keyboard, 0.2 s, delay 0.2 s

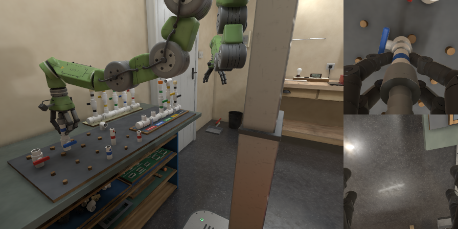R 298 168 1243, 0 100 0, -74 0 67, 126, tips 18 -74 147, 18 74 147, -18 74 147, -18 -74 147. L -453 289 692, -1 100 0, -96 -1 29, 16, tips 19 16 146, 18 -16 146, -18 -7 142, -18 6 143. Base. Camera 417, 0 31 95, 100 2 0

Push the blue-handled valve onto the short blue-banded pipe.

L> d44 r15 s6 e1 x15
